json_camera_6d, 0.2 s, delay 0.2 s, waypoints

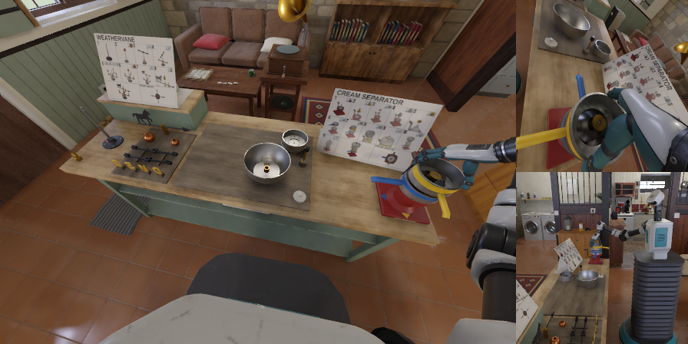R 596 7 578, 5 64 77, -62 -58 52, 96, tips 15 -23 117, 21 116 118, 4 116 121, -12 111 120, -28 108 100. Base. Camera 677, -1 -60 -80
{"arm": {"position": [0.596, 0.007, 0.578], "rotation": [-0.780, 0.502, -0.374, -0.624, -0.580, 0.524], "gripper": 0.096, "thumb": [0.015, -0.023, 0.117], "index": [0.021, 0.116, 0.118], "middle": [0.004, 0.116, 0.121], "ring": [-0.012, 0.111, 0.120], "little": [-0.028, 0.108, 0.100]}, "base": [0.000, 0.000, 0.000]}

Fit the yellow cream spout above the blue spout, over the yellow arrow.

{"arm": {"position": [0.594, 0.010, 0.585], "rotation": [-0.778, 0.491, -0.392, -0.627, -0.576, 0.524], "gripper": 0.096, "thumb": [0.011, -0.007, 0.122], "index": [0.020, 0.107, 0.121], "middle": [0.005, 0.103, 0.123], "ring": [-0.011, 0.104, 0.121], "little": [-0.028, 0.108, 0.100]}, "base": [0.000, 0.000, -0.001]}
